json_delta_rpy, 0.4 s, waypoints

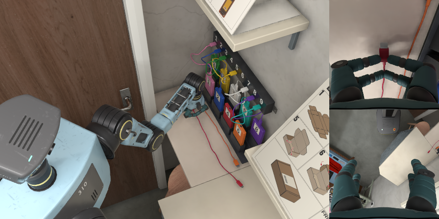R 330 -81 565, 0 0 -100, 0 100 0, 112, tips 19 -66 131, 19 66 131, -19 66 131, -19 -66 131. L 122 674 23, -2 1 -100, 60 80 0, 9, tips 19 13 107, 19 -13 107, -19 -6 108, -19 6 108. Base. Camera 502 -124 1240, -34 50 -80, 87 49 -6

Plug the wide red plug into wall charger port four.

{"right": {"position": {"x": 0.0, "y": -0.1, "z": -0.1}}, "left": {"position": {"x": -12.0, "y": -34.5, "z": 98.0}, "rotation": {"roll": 13.1, "pitch": -3.4, "yaw": -20.0}, "grip": 0.00, "thumb": {"thumb_x": 0.0, "thumb_y": -11.0, "thumb_z": -8.1}, "index": {"index_x": 0.0, "index_y": 17.5, "index_z": -15.2}, "middle": {"middle_x": 0.0, "middle_y": 17.6, "middle_z": -17.5}, "ring": {"ring_x": 0.0, "ring_y": -18.5, "ring_z": -17.7}}}
